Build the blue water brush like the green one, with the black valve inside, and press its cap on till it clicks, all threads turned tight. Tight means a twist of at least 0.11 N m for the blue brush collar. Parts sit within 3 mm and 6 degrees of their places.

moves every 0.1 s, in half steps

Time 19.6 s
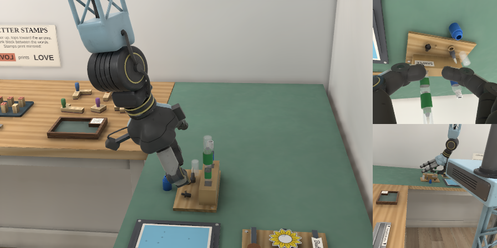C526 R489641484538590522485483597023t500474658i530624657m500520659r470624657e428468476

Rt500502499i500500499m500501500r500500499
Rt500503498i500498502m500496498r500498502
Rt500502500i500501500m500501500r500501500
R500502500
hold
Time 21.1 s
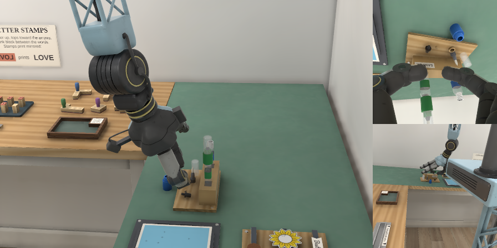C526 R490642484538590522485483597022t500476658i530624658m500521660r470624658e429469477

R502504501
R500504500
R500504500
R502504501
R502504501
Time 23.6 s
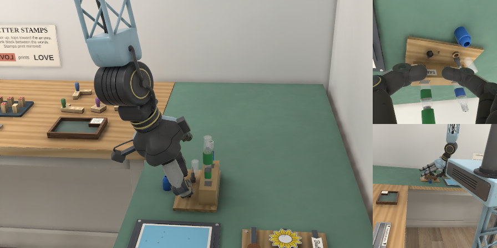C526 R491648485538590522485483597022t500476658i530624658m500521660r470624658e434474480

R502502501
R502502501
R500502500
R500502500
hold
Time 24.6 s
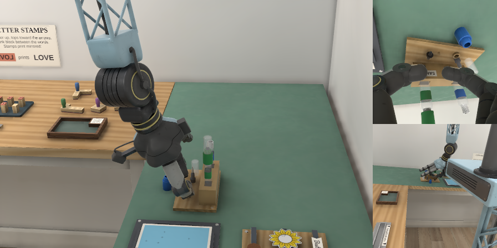C526 R492649485538590521486483597022t500476658i530624658m500521660r470624658e434475480

R501530498
R500534500496502503500
R500528500
R501518498497502501500
hold
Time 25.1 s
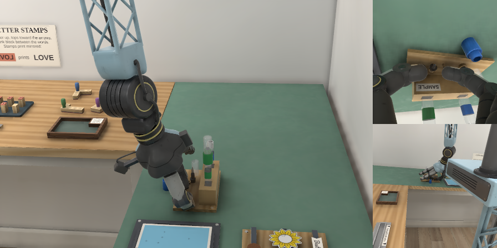C526 R492656484537591518488485598022t500476657i530624658m500521660r470624658e438481485

R498502499
hold
hold
R501502498t500503500m500497500
Rt500504500m500496500
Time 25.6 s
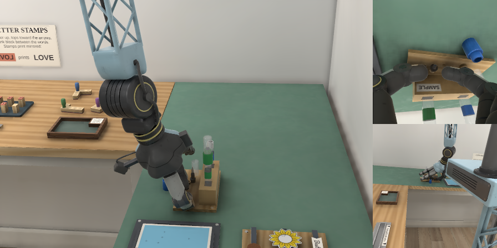C526 R492656484537591518488486598019t500478657i530624658m500520660r470624658e438481486

Rm500496501
R500500500t500503501m500496501
Rt500503500m500495500
Rt500503500m500495500
Rt500504500m500495500
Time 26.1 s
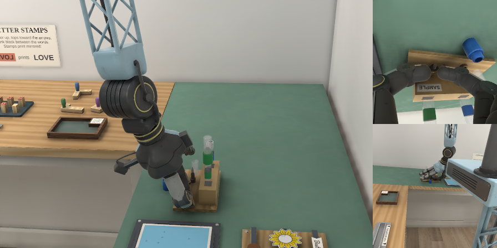C526 R492656484537591518488486598008t500482658i530624658m500513660r470624658e438481485

Rt500504500m500495500
Rt500499500m500499499
Rt500500499i500499501m500497498r500499501
Rt500501498i500495505m500496497r500495505
R500492500t500503498i500492507m500495498r500492507
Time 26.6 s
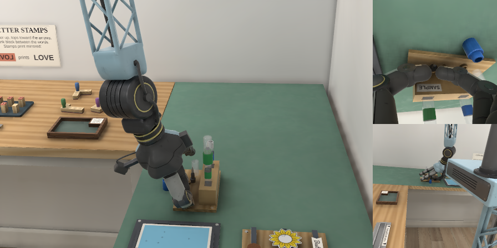C526 R492656484537591518488486598005t500483657i530621661m500511659r470621661e438481485

R499484497i500492507r500492507
R499480497t500503499i500492506r500492506
R500480500
R501480503
R500482500
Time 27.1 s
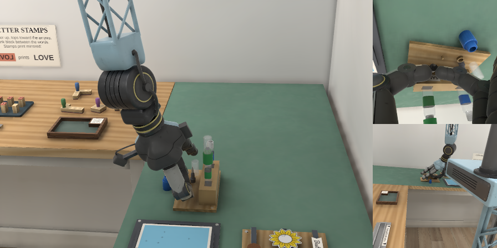C526 R492651484537591518488485598005t500483657i530608670m500511660r470608670e435477483

R500490500
R500496500
hold
hold
R500478500
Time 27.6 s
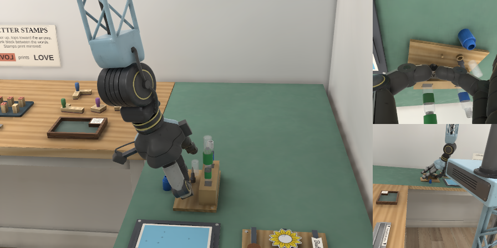C526 R492650484537591518488485598005t500483657i530607671m500511660r470607671e434476482

R500460500
R498464499499498502500
R500484500500496504500
R502496501500496504500
R500494500500496504500
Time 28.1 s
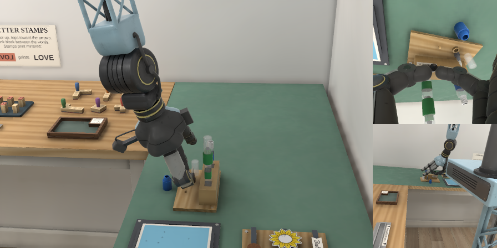C526 R492643484535592519486485598005t500483657i530607671m500511660r470607671e431470474

R500492500500496504500
R504492497501496503500e499494475
R501494498501496503500
R495496502499496506500
R494498499501496507500
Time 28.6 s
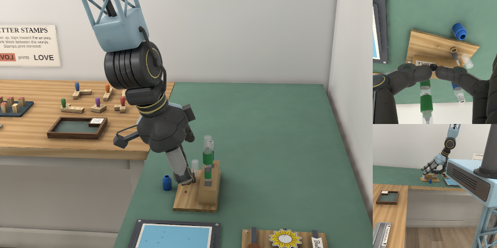C526 R491642484530593520483485597005t500483657i530607671m500511660r470607671e431468466

R496498498501496507500
R499496502500496504500
R504490500
R507486499499496502500
R504492497499496502500
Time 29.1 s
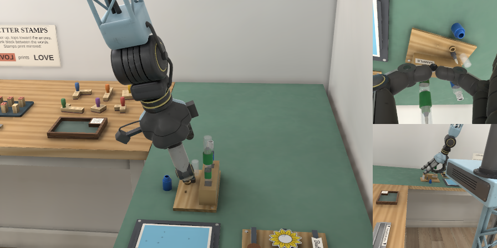C526 R492640484527594520480485597005t500483657i530607671m500511660r470607671e432468450

R497506496499496506500
R490512502498496508500
R494508499499496506500e520532401
R500496500501496503500e512530403
R505484503502496501500e505530398
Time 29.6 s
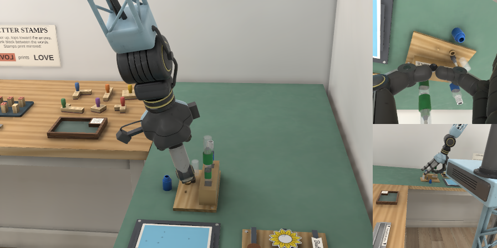C526 R490641485522596520477485596005t500483657i530607671m500511660r470607671e436474428

R513474497e498532394
R512474495502498501500e495528415
R505484498501496503500
R504494502501496503500
R503496499501496503500
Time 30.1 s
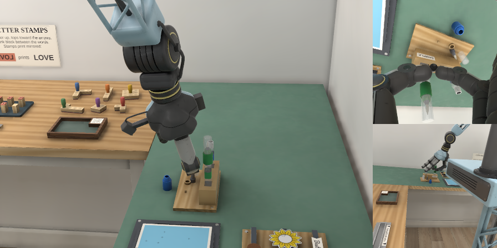C526 R492636484519596521475484595005t500483657i530607671m500511660r470607671e436480409

R501494498500496504500
R500492500500496504500
R500492500500496504500
R503480499496488513500
R505468498493478523500
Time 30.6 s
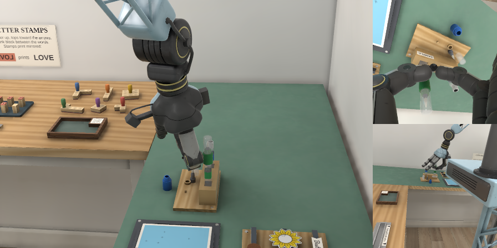C526 R492632484510597520469484594005t500483657i530607671m500511660r470607671e436485401

R505462498490474529500
R504460502490472529500e523536489
R504456506487468531500e529512532
R505450507482464536500e537498574
R508444511478460540500e547504590
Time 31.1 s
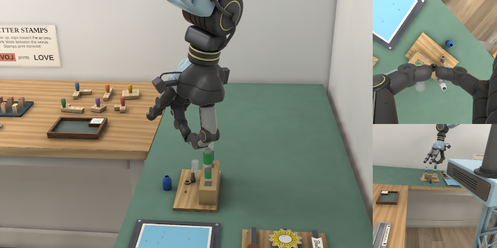C526 R493620484477597507447481583005t500483657i530607671m500511660r470607671e442492402

R508450524475460537500e558526595
R513472537473464532500
R515486547471466528500
R516492553471464528500
R517500551470464525500
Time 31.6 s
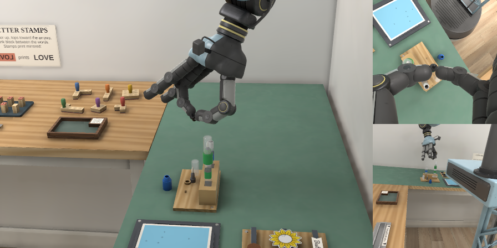C526 R496614494454585475427480565005t500483657i530607671m500511660r470607671e458502429

R520510545467466522500
R523514545464466518500
R525524539463462517500
R533548523458456517500
R535562510459458516500
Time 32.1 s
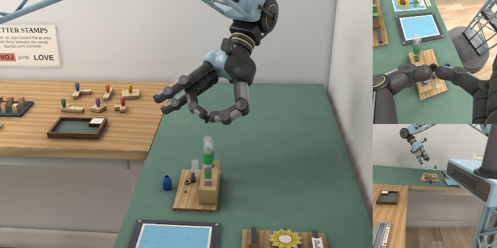C526 R503621501456562435411483543005t500483657i530607671m500511660r470607671e468522462

R522558504472474506500e507564586
R509540500e498522550
R502520496e494498530
R500510500e493490519
hold
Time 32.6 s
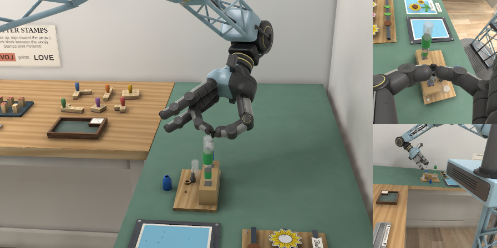C526 R505628501461556427409485538005t500483657i530607671m500511660r470607671e468529476

R500500500500500500500
hold
hold
R496506503498500504500
R493514505497500505500e497512523
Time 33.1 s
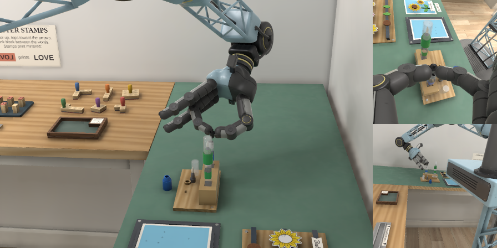C526 R505629502459554427409483538005t500483657i530607671m500511660r470607671e468530477

R493516505497500505500e496508527
R496506505498500504500e494500526
Re497498512
hold
hold
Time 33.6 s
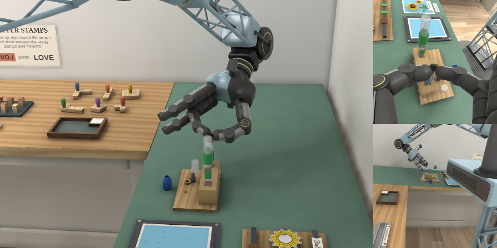C526 R504631502458553426409482538005t500483657i530607671m500511660r470607671e467531481

hold
R501502498
Re494492513
R499506497
R499506502e493494519
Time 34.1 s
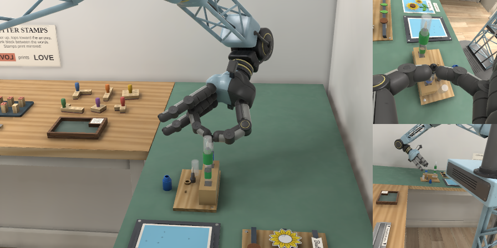C526 R504631502458553426409482538005t500483657i530607671m500511660r470607671e466530483

R500508500e493496519
R500510500e494498517
hold
hold
hold
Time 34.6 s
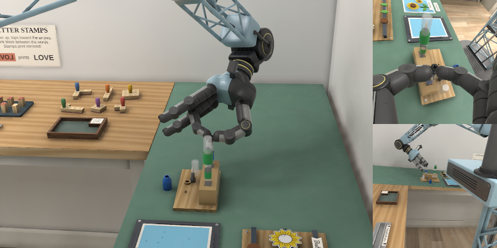C526 R504632502458553426409482538005t500484656i530607671m500512660r470607671e465529486

R497506501
R497502501e494494513
R498498499e490488520
R498496499e490488520
R500496500t500502500e496494509
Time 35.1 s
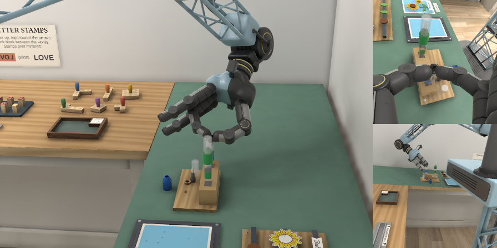C526 R504631502458553426409482538005t500483657i530607671m500511660r470607671e463527489

R500496500t500501500i500506496m500497499r500506496e499498502
Ri500507495m500497498r500507495
Ri500507495r500507495
R500498500i500505496r500505496
hold
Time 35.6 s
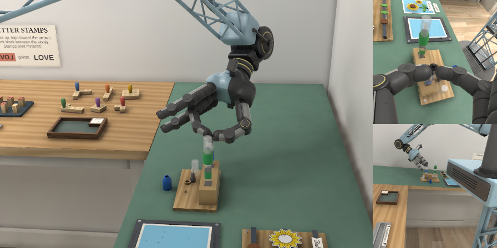C526 R504631502458553426409482538005t500483658i530612667m500511660r470612667e463526489

hold
R499498502501500494500
R499498502501500489500
R499498502502500492500
Rt500502499i500505496m500498499r500505496
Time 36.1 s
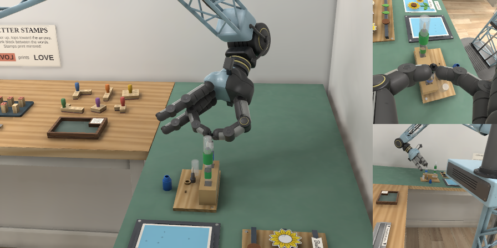C526 R504630502461556426409487538005t500483658i530611668m500511660r470611668e462524489

hold
hold
R498500499
R499504497
R499506497
